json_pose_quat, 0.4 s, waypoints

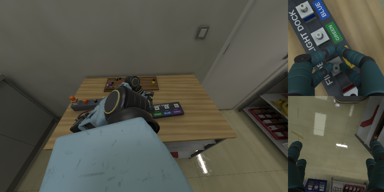R 411 -181 273, 0 0 -100, 0 100 0, 112, tips 19 -66 131, 19 66 131, -19 66 131, -19 -66 131. L 210 440 83, 39 -29 -87, -60 -80 0, 0, tips 19 6 130, 19 -7 130, -19 -12 131, -19 14 131. Base. Head 74 47. Camera 73 77 618, 18 65 -73, 96 -27 0
{"right": {"position": [0.411, -0.181, 0.273], "rotation": [0.001, 0.000, -1.000, 0.000], "gripper": 0.112, "thumb": [0.019, -0.066, 0.131], "index": [0.019, 0.066, 0.131], "middle": [-0.019, 0.066, 0.131], "ring": [-0.019, -0.066, 0.131]}, "left": {"position": [0.210, 0.440, 0.083], "rotation": [0.080, 0.918, -0.308, 0.237], "gripper": 0.000, "thumb": [0.019, 0.006, 0.130], "index": [0.019, -0.007, 0.130], "middle": [-0.019, -0.012, 0.131], "ring": [-0.019, 0.014, 0.131]}, "base": [0.000, 0.000, 0.000], "head": [1.295, 0.825]}

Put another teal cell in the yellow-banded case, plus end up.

{"right": {"position": [0.411, -0.182, 0.273]}, "left": {"position": [0.209, 0.439, 0.079], "rotation": [0.079, 0.918, -0.309, 0.237], "index": [0.019, -0.006, 0.130], "middle": [-0.019, -0.008, 0.130], "ring": [-0.019, 0.010, 0.130]}, "head": [1.292, 0.824]}
